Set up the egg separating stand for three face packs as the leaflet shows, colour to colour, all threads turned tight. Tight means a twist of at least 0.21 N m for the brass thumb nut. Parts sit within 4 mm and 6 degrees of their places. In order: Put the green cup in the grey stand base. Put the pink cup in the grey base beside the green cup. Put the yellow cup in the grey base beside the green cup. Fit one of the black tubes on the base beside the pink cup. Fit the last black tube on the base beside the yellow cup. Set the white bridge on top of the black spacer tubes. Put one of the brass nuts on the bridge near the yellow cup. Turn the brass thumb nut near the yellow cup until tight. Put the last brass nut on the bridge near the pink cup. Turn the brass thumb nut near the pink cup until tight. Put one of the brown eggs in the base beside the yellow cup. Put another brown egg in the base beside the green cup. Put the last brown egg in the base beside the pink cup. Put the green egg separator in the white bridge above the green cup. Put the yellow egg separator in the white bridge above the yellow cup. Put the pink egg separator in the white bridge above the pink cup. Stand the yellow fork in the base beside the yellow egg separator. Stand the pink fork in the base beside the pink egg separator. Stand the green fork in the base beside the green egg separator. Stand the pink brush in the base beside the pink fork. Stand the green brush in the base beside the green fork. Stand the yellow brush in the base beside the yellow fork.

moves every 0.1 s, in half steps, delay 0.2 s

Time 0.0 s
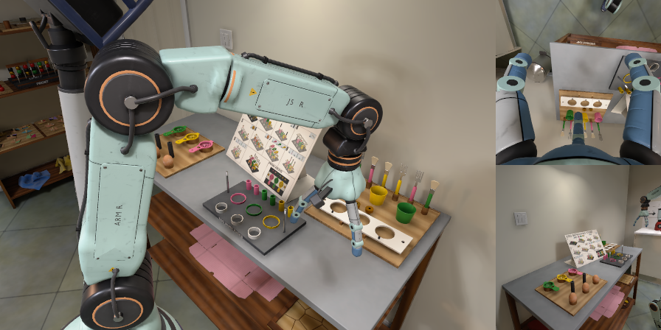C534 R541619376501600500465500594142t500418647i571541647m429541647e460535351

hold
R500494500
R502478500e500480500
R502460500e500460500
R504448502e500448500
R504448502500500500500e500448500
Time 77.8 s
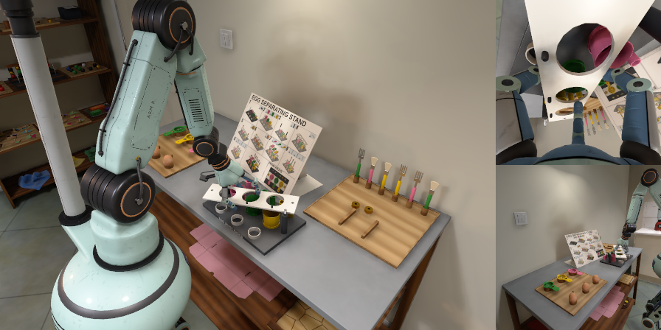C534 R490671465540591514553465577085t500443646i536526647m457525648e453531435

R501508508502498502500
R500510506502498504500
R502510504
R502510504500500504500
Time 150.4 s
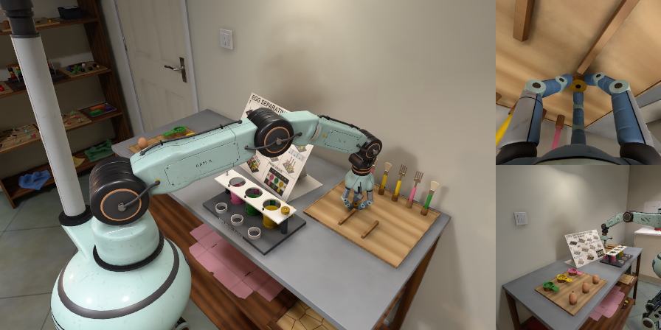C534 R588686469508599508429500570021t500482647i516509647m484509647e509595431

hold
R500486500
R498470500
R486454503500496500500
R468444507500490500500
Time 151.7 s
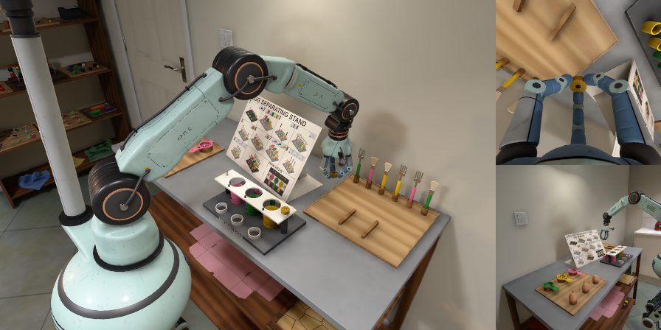C534 R564653473506599510413501550021t500482647i516509646m484509647e492557430

R437476511500480502500
R425498514500474502500
R407510520500470500500
R397514521500468500500i486494493m514491492
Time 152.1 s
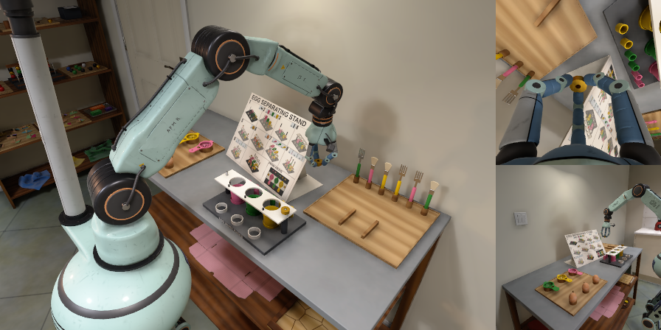C534 R550645475504599511406500535021t500482647i516509646m484509647e482545429

R393516521500466502500
R393516521500464502500
R393516521500464500500
R393516521500464500500
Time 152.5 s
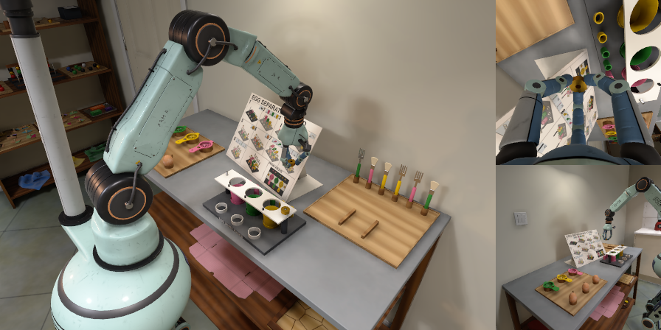C534 R528648480502599511401500511021t500482647i516509646m483509647e472537429

R391516521500466502500
R393516521500466502500
R393516519500464502500
R395516519500466502500
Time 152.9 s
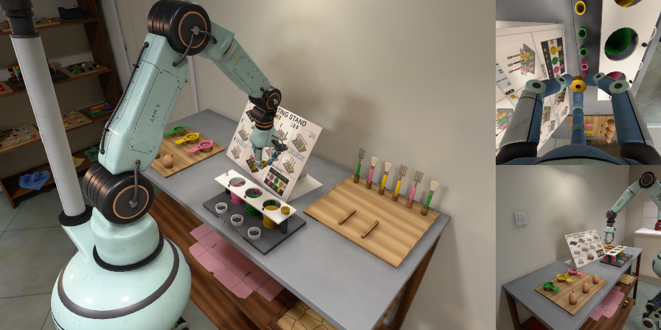C534 R505652484499599511401501485021t500482647i516509646m483509647e462532430

R401516520500468502500
R411514517500470500500
R435512511500478500500
R460510507500488502500
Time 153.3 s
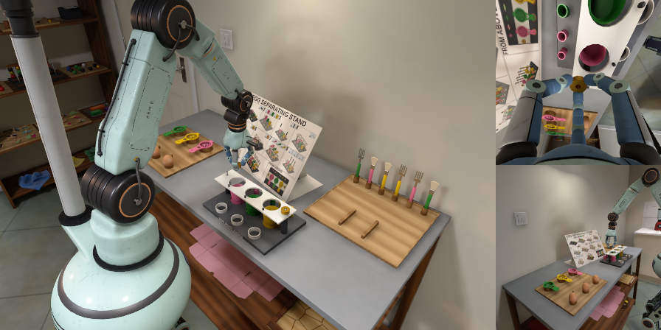C534 R482655488496599510408501461021t500482647i516509646m483509647e454530432

R482506503500494502500
hold
hold
R500508502
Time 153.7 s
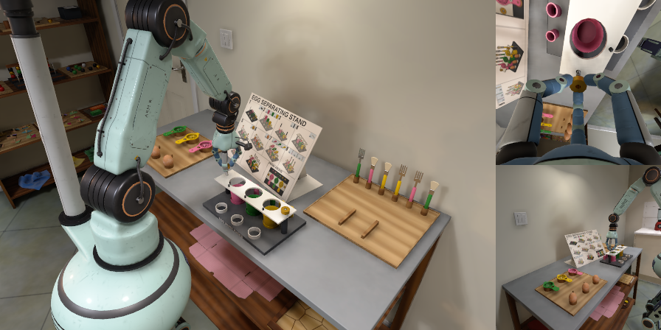C534 R475657490495599510412501453021t500482647i516509646m483509647e450529434

R500516504
R500520504
R500518502
R500518500
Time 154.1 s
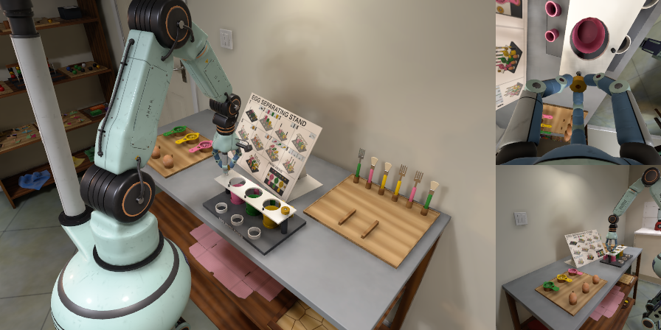C534 R475659490495599510412500453021t500482647i516509646m483509647e451530435

R500520498
R500518498498500500500i490494495m516492492
hold
Ri493495497m519493491
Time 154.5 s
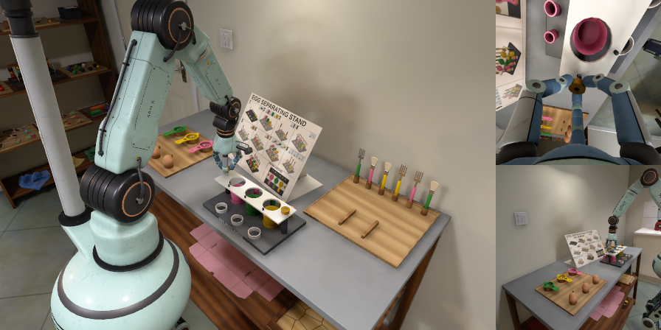C534 R475661490495599510412501453021t500482646i513509644m480508647e452531437

hold
hold
R498500498
R500488498
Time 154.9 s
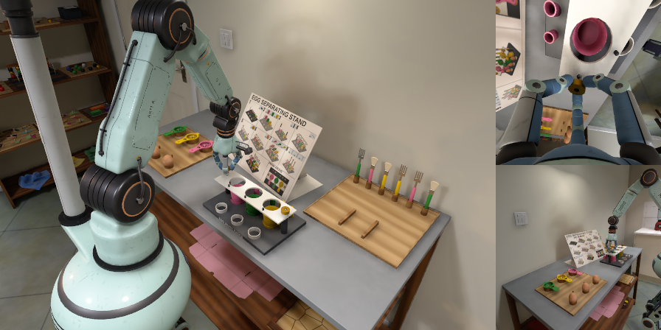C534 R475662490495599510412500453020t500482646i514508644m481509647e452531437

R500480500
R500474500t499511495i488496495
R500482500
Rt499510495m515489491
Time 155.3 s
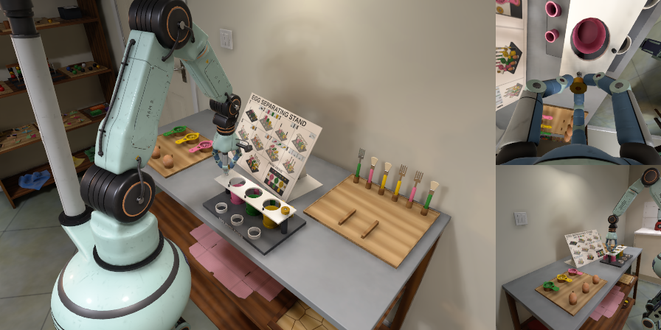C534 R475659490495599509412500453021t500483646i516508646m483511647e451530435

R500500500
hold
hold
R500504498502500502500
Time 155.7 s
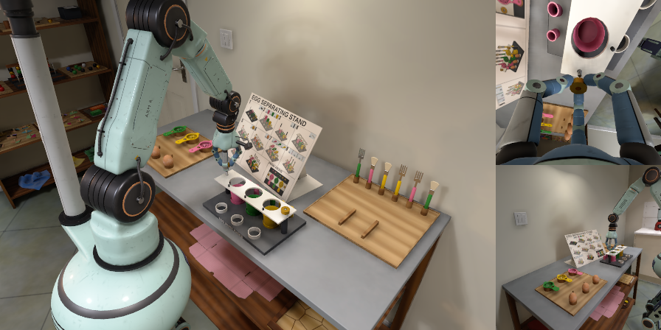C534 R475657490495599509412500453021t500483646i516509646m483511646e451529434

R502510498506500503500
R504516498506500503500
R504518498504500504500t499510496i488497496
R502518500
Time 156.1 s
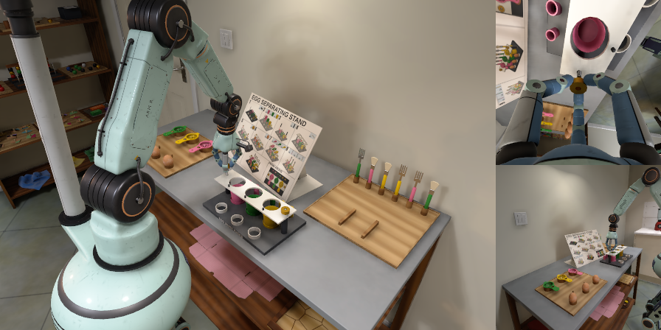C534 R475658490494599512412500453021t500483646i516509646m483510646e451530434

R500518500
R498516500
R498514500
R500508500502500500500
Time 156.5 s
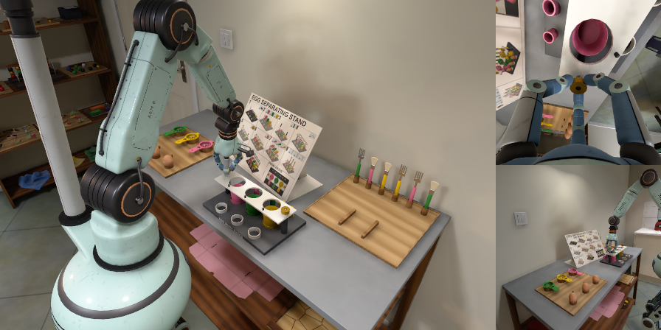C534 R475662490492599513412499453021t500483646i516509647m483510646e453531436

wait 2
Rt499507497i491498496m512492494
Rt500503499i497499499m504497498
Rt500499500i501501500m499500500
Rt500497500i503502500m497501500
Rt500495500i504503500m496502500
Rt500492500i506503500m495503500
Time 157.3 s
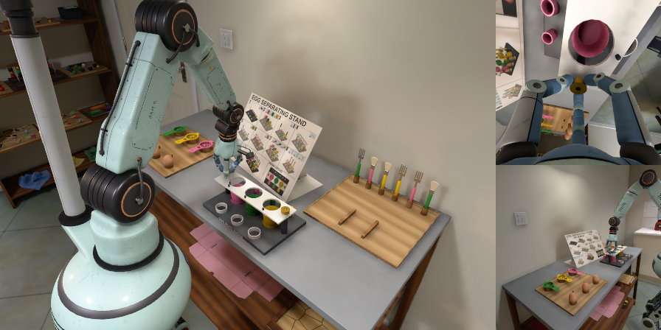C534 R475664490492599514412500453023t500482647i516510646m481511647e454532437

Rt500494500m497502500
Rt500497500i503501500m499500500
hold
R498500500496500498500
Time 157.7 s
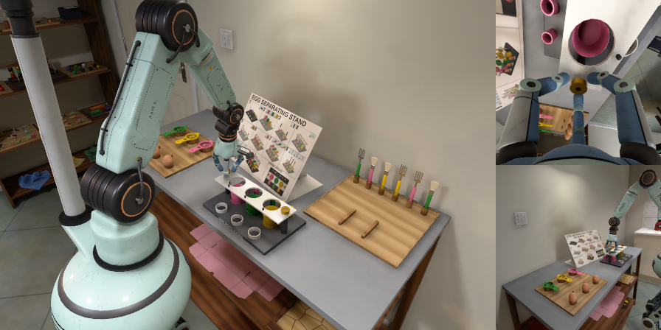C534 R475664490492599514412500453035t500475647i522513646m477514647e454532437

R498498500492500497500
R496498502487500493500
R496498502483500489500
R496498502485500491500
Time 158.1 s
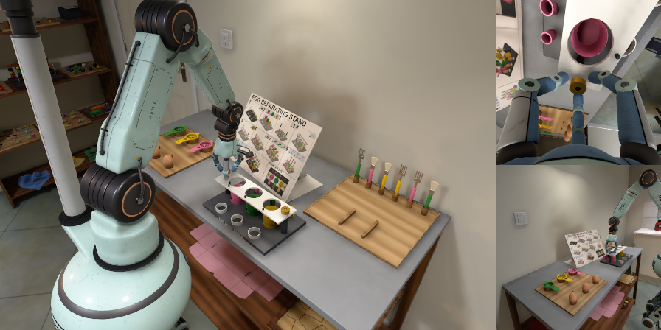C534 R475664490493599511412499453036t500474647i523513646m477513647e453532438

R498498502489492493500t500505500i496498500m505498500
R500498502496456496500
R500500500498424498500t500505500i496498500m505498500
R500500500500442500500t500505500i496498500m505497500
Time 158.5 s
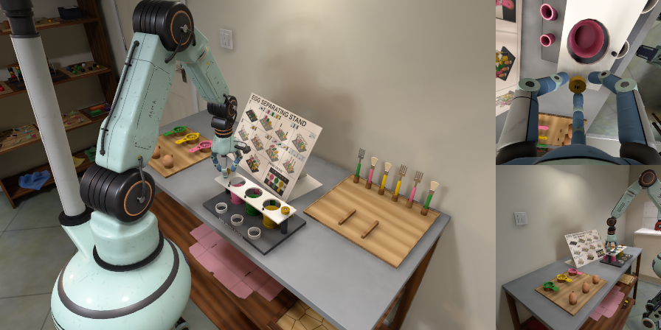C534 R475663490500600501413500451034t500475647i522513646m478513647e451533440

Rt500499500i496498500m505497500
Rt500499500i496498500m501499500
R500500498500508500500t500502499i499499500m502498499
R500500500500546500500t500507498i494497497m507496496
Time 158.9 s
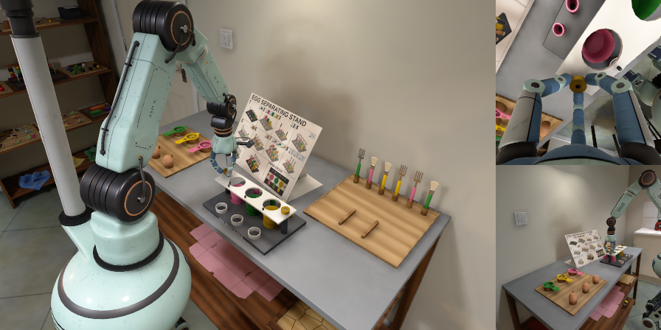C534 R475663490500600500437500423025t500479647i518510647m483510647e451533440

R500500500500588500500t500511496i490495495m512493494
R500500500500608500500
R500500498500610500500t500510496i489494494m512492494
R500500498498610500500t500511495i488493493m513492493
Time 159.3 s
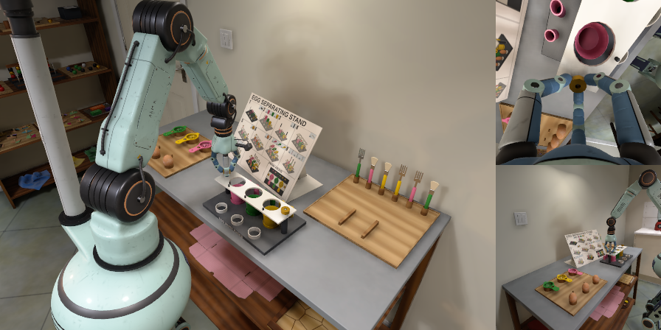C534 R474663490500600500415500448022t500480647i516509646m484510647e451533440

R500500498498612500500t500512495i487493493m515491492
R500500498498612500500
R500500498500610500500
R500500498500612498500
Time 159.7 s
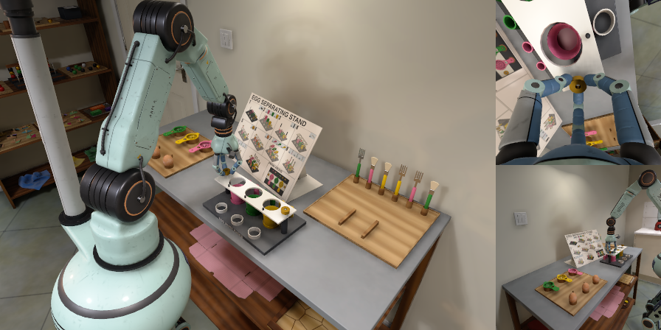C534 R475663490500600500404500527021t500481646i516509646m484510647e451533441

R498500498498612500500
R498500498498612500500
R498500498500612500500
R498500498500612500500
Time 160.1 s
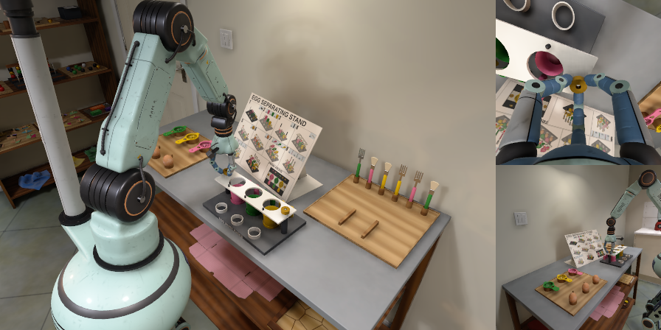C534 R475663490500600500455500589021t500481646i515510646m484510647e451533441

R498500498500610500500
R498500498500610500500
R498500498500610500500
R498500498500612500500
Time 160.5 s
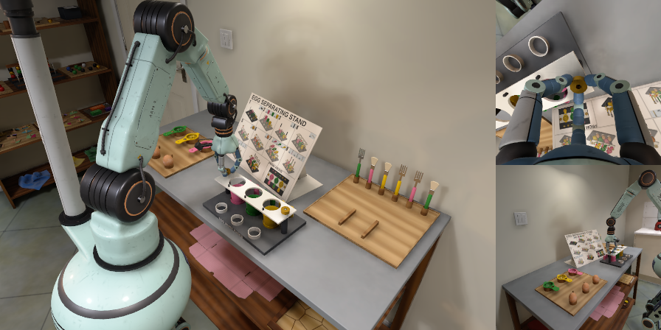C534 R475663490500600500535500594021t500482646i516510646m484510647e451533441

R498500500500612500500
R498500500500610500500
R498500500498612500500
R498500500498610500500
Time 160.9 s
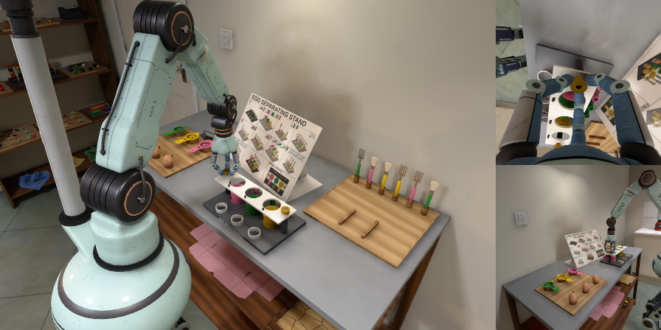C534 R475663490500600500593500537021t500482646i516510646m484510647e451533441

R500500500500610500500
R500500500500610498500
R500500500500612498500
R500500500500610500500
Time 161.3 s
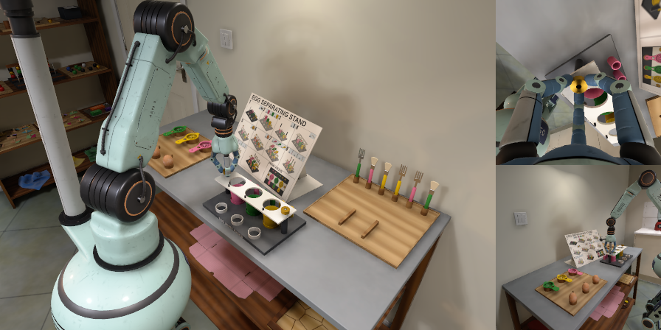C534 R475664490500600500590500457021t500482646i516510646m485510647e451533441

R500500500500612500500
R500500498500612500500
R500500498500602498500
R500500498500564500500i485494493m514492493
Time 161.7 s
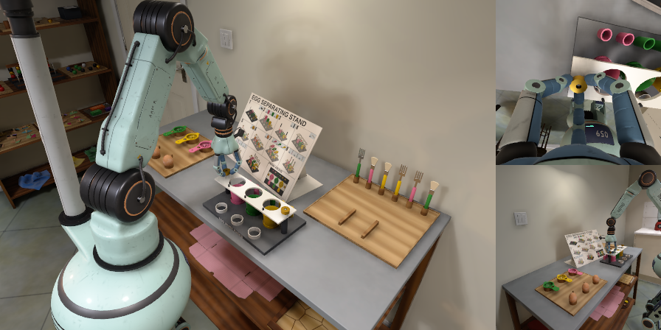C534 R474664490500600500529500404021t500481646i516510646m485510647e451533441

R500500500500524500500
hold
hold
Rt500507497i491496496m509495496
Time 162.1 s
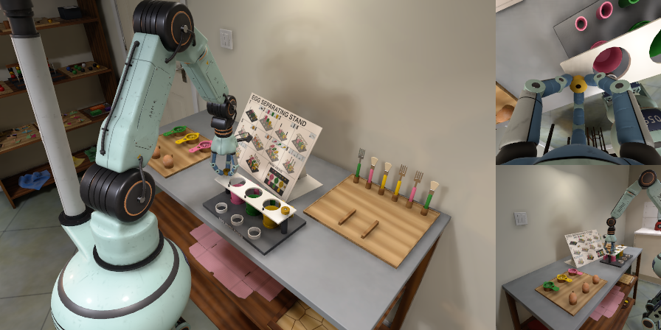C534 R474664490500600501480501402021t500481647i516510646m485510647e451533441

R500500498500492500500t500502499i497499499m503498499
R500500498500454500500t500499500i501501500m499500500
R500500500500412500500t500497500i503502500m497502500
R500500500500392500500t500496500i504502500m497503500
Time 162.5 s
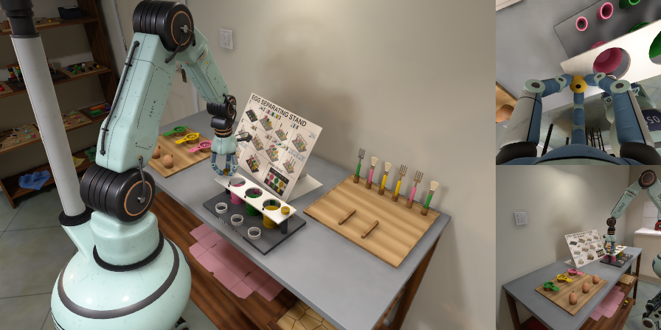C534 R474663490500600501486501401023t500480647i517510646m484510647e451533441

R500500500500390500500
R500500500500388500500
R500500500500388500500i501500500m498501500
R500500500500390502500
